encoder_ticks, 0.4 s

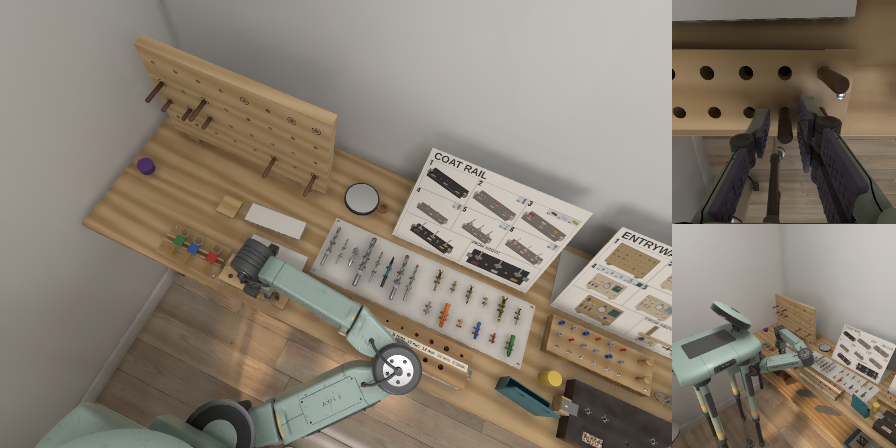R joints 49 100 -75 133 -72 94 86, 540 112 57, 0 0 -100, 2 -100 0, 26. Torso joints 557. Base. Camera 358 -109 1100, 39 12 -92, 43 -90 7
2602,3189,1196,3563,1228,3118,3021,26,557,0,0,2048

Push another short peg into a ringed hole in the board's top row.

2602,3188,1196,3564,1227,3118,3016,0,557,0,0,2048
